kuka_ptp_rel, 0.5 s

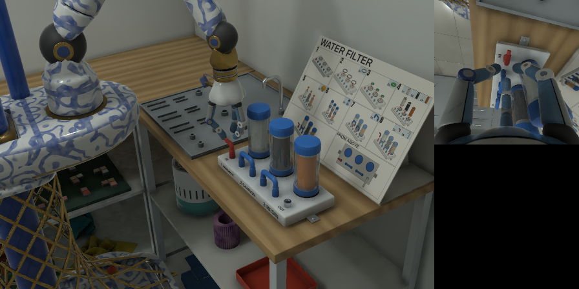R joints 12 33 -27 119 26 31 -41, 389 -237 109, 2 -4 -100, 96 -29 3, 24, tips 0 -20 146, 18 10 146, -17 9 146. Torso joints 584. Base. Camera -135 -1278 782, 36 77 -52, 89 -45 -6

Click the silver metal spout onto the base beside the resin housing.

PTP_REL {A1 -0.94, A2 -3.09, A3 -1.26, A4 -0.21, A5 -2.99, A6 2.80, A7 -0.68}
GRIP(35.2)
SET_thumb({thumb_x 0.0, thumb_y -7.0, thumb_z 0.1})
SET_index({index_x 4.9, index_y 3.2, index_z 0.0})
SET_middle({middle_x -5.6, middle_y 3.7, middle_z 0.0})
